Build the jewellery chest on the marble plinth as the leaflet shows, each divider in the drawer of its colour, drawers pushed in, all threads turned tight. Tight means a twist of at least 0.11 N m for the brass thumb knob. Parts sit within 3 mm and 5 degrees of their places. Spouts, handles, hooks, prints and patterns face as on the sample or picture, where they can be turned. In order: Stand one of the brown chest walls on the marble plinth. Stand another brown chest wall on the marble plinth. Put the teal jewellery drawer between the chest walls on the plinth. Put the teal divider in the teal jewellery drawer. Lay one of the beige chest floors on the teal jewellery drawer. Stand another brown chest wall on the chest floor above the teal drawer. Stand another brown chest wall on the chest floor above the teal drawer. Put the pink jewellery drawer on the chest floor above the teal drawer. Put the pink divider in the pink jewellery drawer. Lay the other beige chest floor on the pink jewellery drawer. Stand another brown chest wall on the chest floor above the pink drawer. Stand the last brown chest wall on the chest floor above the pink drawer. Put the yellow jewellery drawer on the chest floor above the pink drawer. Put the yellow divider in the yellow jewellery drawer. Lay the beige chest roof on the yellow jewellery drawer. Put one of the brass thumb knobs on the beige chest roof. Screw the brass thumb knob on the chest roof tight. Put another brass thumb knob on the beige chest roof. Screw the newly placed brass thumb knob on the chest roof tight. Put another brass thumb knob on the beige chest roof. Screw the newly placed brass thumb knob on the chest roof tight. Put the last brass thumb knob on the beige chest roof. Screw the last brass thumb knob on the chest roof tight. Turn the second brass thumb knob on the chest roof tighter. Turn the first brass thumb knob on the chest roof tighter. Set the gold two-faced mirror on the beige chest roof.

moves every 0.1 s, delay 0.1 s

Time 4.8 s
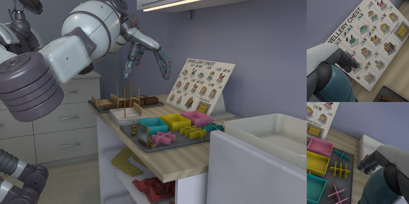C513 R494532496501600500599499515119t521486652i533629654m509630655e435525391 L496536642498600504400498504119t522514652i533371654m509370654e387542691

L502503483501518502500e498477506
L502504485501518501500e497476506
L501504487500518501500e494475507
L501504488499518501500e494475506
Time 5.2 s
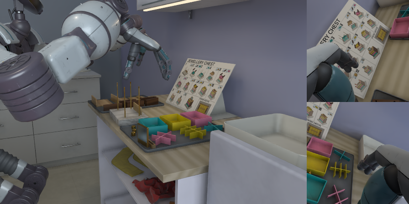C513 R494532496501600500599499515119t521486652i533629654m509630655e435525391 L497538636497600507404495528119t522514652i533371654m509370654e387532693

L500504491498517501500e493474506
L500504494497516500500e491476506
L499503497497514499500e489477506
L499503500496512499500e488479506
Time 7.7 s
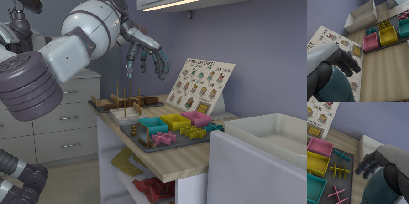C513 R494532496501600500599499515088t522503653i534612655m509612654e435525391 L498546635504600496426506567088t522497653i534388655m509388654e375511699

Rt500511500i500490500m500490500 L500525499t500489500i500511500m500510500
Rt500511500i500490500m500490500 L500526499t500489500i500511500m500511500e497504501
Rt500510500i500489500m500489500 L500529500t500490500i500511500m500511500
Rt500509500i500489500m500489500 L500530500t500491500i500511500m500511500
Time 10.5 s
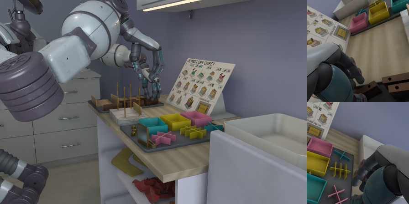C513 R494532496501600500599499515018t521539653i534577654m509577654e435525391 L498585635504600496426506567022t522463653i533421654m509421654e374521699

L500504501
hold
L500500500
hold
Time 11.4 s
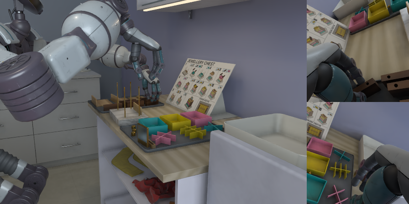C513 R494532496501600500599499515018t521539653i534577654m509577654e435525391 L497586635504600496426506567014t522459653i533425654m509424654e374522699

Lt500496500i500504500m500504500
Lt500498499i500500499m501500500
Lt501489496i499503498m500503498
Lt502481493i499508497m499507496
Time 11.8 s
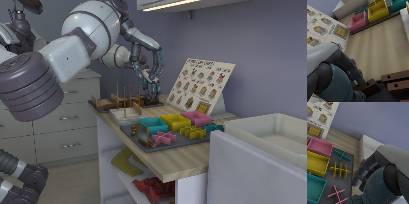C513 R494532496501600500599499515018t521539653i534577654m509577654e435525391 L497586635504600496426506567011t521458653i534426654m509426655e374522699

Lt502477492i498511497m499511495
Lt502479493
hold
hold
L500494500
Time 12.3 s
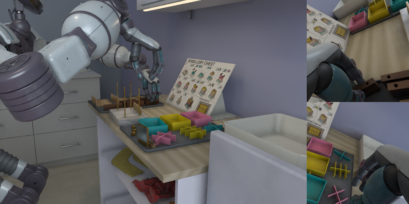C513 R494532496501600500599499515018t521539653i534577654m509577654e435525391 L497586635504600496426506567008t521455653i533427654m509426654e374522699

L500487500
L500478500
L499472498
L495464493500502500500e498489501
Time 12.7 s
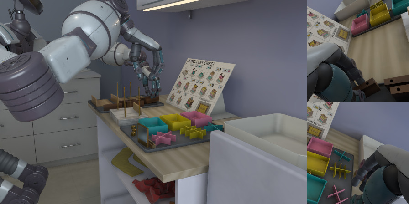C513 R494532496501600500599499515018t521539653i534577654m509577654e435525391 L498580635504600496426506567008t521455653i533427654m509426654e374521699

L490459487500503500500e498486501
L484455479500506500500e498485501
L478455472500508500500
L473454463499510500500
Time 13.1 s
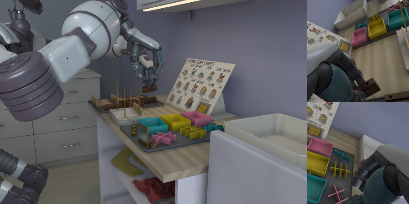C513 R494532496501600500599499515018t521539653i534577654m509577654e435525391 L493563628504600496430506571008t521455653i533427654m509426654e373516700

L468456457499512500500
L465461453499513501500
L465467453499513501500e507490498
L465474453499513501500e509490497
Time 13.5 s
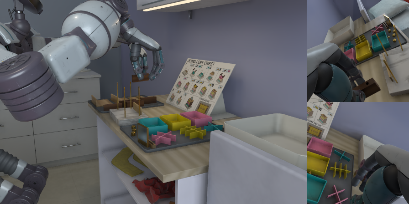C513 R494532496501600500599499515018t521539653i534577654m509577654e435525391 L478544608504600495445507583008t521455653i533427654m509426654e374511699

L466481454498513501500e511493496
L470491458498512501500e510496497
L475501465499510501500
L481506474499508501500
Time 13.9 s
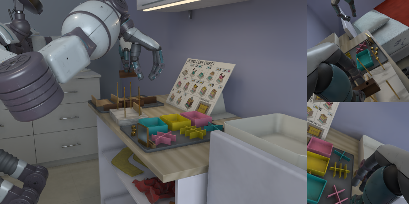C513 R494532496501600500599499515018t521539653i534577654m509577654e435525391 L467539593503600493457508590008t521455653i533427654m509426654e377509698

L487507482499506501500
L493507490
L498506496
L500504500
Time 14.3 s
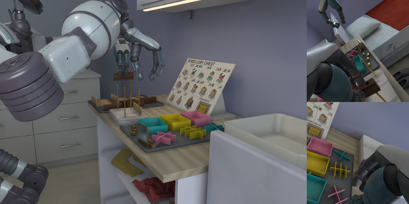C513 R494532496501600500599499515018t521539653i534577654m509577654e435525391 L462542586502600492464508593008t521455653i533427654m509426654e379509698

hold
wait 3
L500501500
L500503499
L500504499
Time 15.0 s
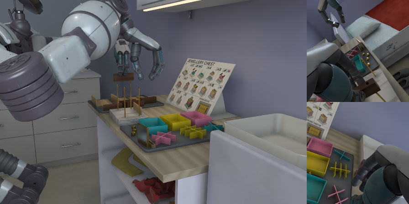C513 R494532496501600500599499515018t521539653i534577654m509577654e435525391 L462543586501600492464508593008t521455653i533427654m509426654e379510698

L500504500499501501500
L500504500
L501504500
L500504500
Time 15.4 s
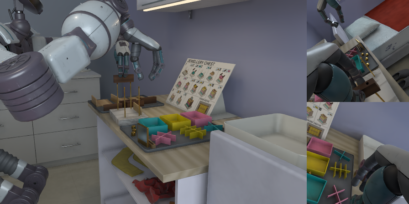C513 R494532496501600500599499515018t521539653i534577654m509577654e435525391 L462545586501600491464509593008t521455653i533427654m509426654e379511698

L500503500
L500502501
L500501500
hold
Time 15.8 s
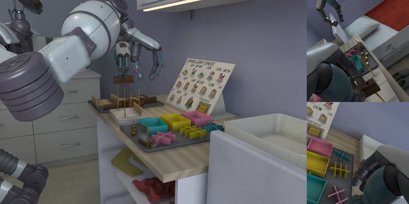C513 R494532496501600500599499515018t521539653i534577654m509577654e435525391 L462546586501600491464508593008t521455653i533427654m509426654e379511698

hold
hold
L500505501
L500511501
L500517500
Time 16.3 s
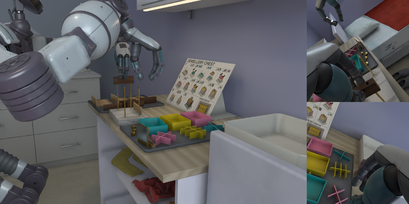C513 R494532496501600500599499515018t521539653i534577654m509577654e435525391 L462547586501600491464508593008t521455653i533427654m509426654e379511698

L500522500e497503501
L500529500501500499500
L500533501
L499536500
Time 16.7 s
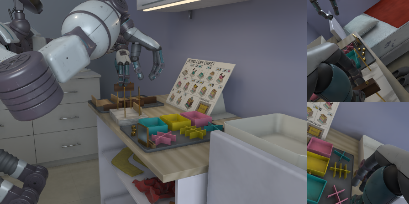C513 R494532496501600500599499515018t521539653i534577654m509577654e435525391 L462557586501600492464508593008t521455653i533427654m509426654e378513698

L500536500
L500535500
L500531500
L500526500e500505500
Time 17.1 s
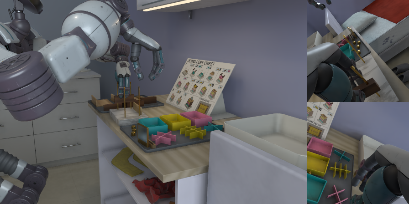C513 R494532496501600500599499515018t521539653i534577654m509577654e435525391 L462572586501600492464508593008t521455653i533426655m509426654e378519698

L500520500
L500513501
L500508500
L500504500
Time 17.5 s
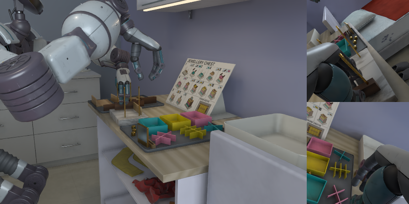C513 R494532496501600500599499515018t521539653i534577654m509577654e435525391 L462579586501600492464508593008t521455653i533426655m509426654e378521698

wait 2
Lt502485495i499509497m499508497
L500500500t501495499i500503499m500503499
L500499500t500501500i500499500m500499500
hold
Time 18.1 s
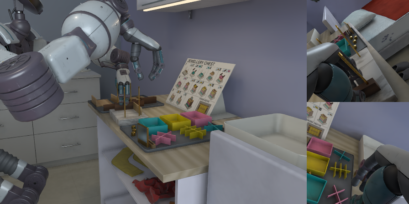C513 R494532496501600500599499515018t521539653i534577654m509577654e435525391 L462579586501600492464508593012t521457653i533425655m509425654e378521698

L500498500i500499500m500499500
L500495500t500500499i500499500
L500488500t500502500i500497500m500497500
L500482500t500508500i500493500m500493500
L500472500t500509500i500494500
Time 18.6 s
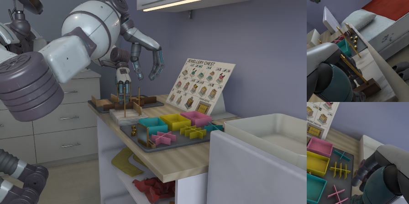C513 R494532496501600500599499515018t521539653i534577654m509577654e435525391 L462577586501600492464508593014t521458653i533424655m509424654e378521698

L500463500t500506500i500497500m500497500
L500451500e503482499
L499445501e503480499
L497447503e501481499
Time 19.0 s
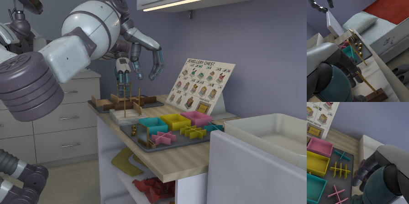C513 R494532496501600500599499515018t521539653i534577654m509577654e435525391 L462563586502600492464508593027t521466653i533418655m509418654e378516698

L493456506500499501500e494486502
L488471512500498500500e485491504
L482486518501497500500e475495507
L476506523501497500500
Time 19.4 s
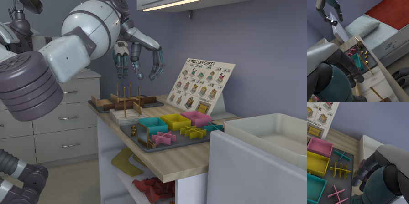C513 R494532495501600500599499515018t521539653i534577654m509577654e435525391 L460544589502600492463508593028t521466653i533418655m509418654e375510699

L474520525501496500500
L475536524501496500500
L479544520501497500500
L485550514
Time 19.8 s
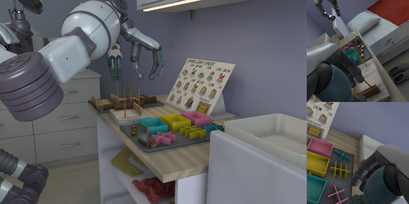C513 R494532496501600500599499515018t521539653i534577654m509577654e435525391 L450551599503600494458507591028t521466653i533418655m509418654e358512703

L491551509501499500500
L496546504
L498538501e498504500
L499529500
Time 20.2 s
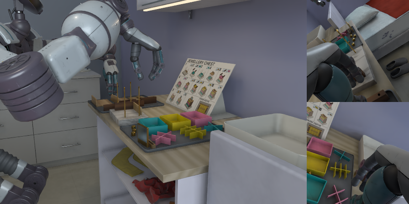C513 R494532496501600500599499515018t521539653i534577654m509577654e435525391 L445571603503600495457506590028t521466653i533418655m509418654e350517704

L500520500
L500511500
hold
hold
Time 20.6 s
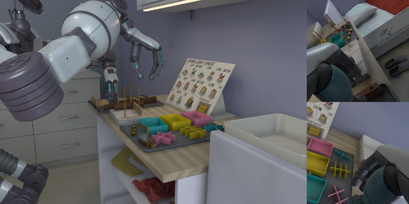C513 R494532496501600500599499515018t521539653i534577654m509577654e435525391 L445580603503600495457505590028t521466653i533418655m509418654e350518704

hold
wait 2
L500502500
L500504500
L501506500499500500500
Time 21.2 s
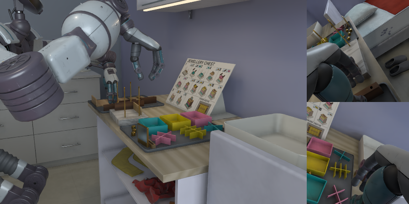C513 R494532496501600500599499515018t521539653i534577654m509577654e435525391 L445581603503600495457505590028t521466653i533418655m509418654e350518704

L501506500
L500507500
L500507500
L500506500
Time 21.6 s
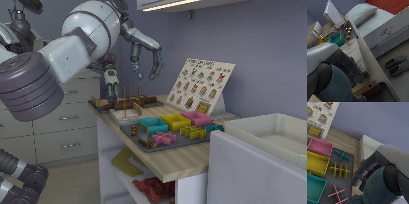C513 R494532496501600500599499515018t521539653i534577654m509577654e435525391 L445584603503600494457506590028t521466653i533418655m509418654e350519704

L500506500500499500500
L500506500
L500505500
hold
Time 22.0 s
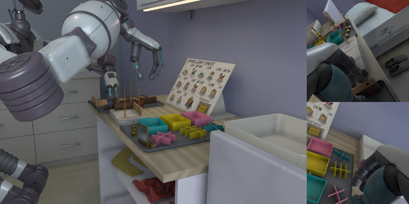C513 R494532496501600500599499515018t521539653i534577654m509577654e435525391 L445586603503600494456506589028t521466653i533418655m509418654e350519704

L500501500
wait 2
Lt500498500i500503500m500503500
Lt500496500i500505500m500505500
Lt500496500i500505500m500505500
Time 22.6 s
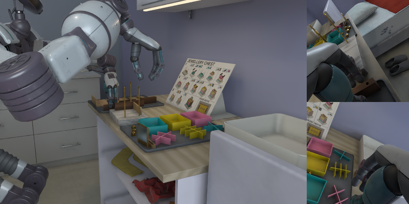C513 R494532496501600500599499515018t521539653i534577654m509577654e435525391 L445586603503600494456506589027t521466653i533419655m509419654e350519704

Lt500496500i500506500m500505500
Lt500497500i500506500m500505500
Lt500497500i500506500m500505500
Lt500497500i500506500m500505500
